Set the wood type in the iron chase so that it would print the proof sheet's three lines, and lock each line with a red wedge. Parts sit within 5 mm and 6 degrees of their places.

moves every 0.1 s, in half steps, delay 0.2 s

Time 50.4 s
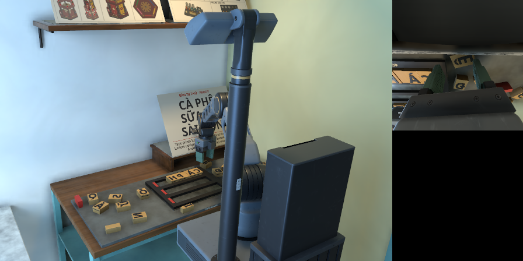C521 R519686641499600499563501577060e535597567

R501502502
hold
hold
hold
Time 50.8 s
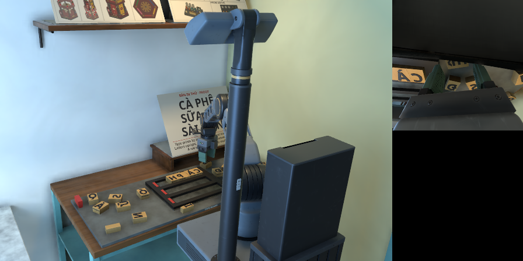C521 R520686642500600500560500580060e535597568

hold
R499510498
R499522498
R499528498
R499526498500502500500
R500518500
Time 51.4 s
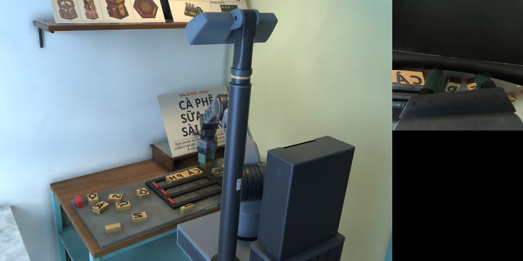C521 R520689641500600500560500580060e535599569

R500512500500500500480
hold
hold
hold
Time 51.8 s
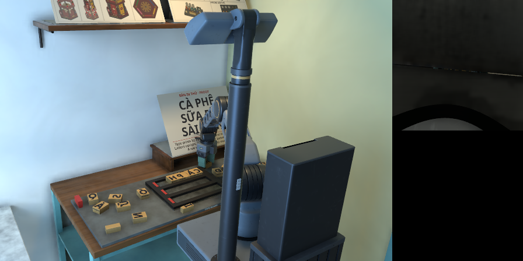C521 R519693641500600500561500579060e535600569

R500500500
hold
R500498500
R500484500
